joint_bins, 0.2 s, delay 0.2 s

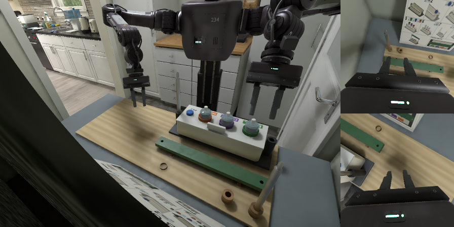R joints 115 62 -120 117 -54 -6 -62, 521 -218 147, 41 19 -89, 42 -91 0, 31. L joints 118 47 -109 92 -64 -3 -51, 654 237 283, 57 -6 -82, -11 -99 0, 36. Torso joints 762. Base. Camera 1050 148 549, -74 -31 -60, -34 94 -6

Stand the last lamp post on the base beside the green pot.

128 128 128 128 128 128 128 72 114 109 125 90 138 133 118 83 128 128 128 128
